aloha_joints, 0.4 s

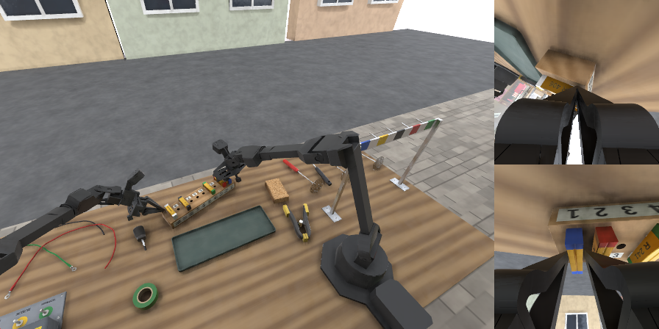R joints 28 26 93 -10 31 16, 557 -229 853, 49 16 -86, -32 95 -1, 20. L joints 30 47 65 58 60 -68, 499 39 849, -12 -78 -61, 91 15 -38, 0. Camera -83 -35 1478, 70 -32 -64, -42 -91 0
[0.530, 0.826, 1.134, 1.015, 1.050, -1.180, 0.00, 0.484, 0.454, 1.617, -0.168, 0.540, 0.271, 0.30]

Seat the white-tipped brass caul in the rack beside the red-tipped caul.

[0.530, 0.826, 1.134, 1.015, 1.050, -1.180, 0.00, 0.484, 0.451, 1.611, -0.161, 0.552, 0.263, 0.30]
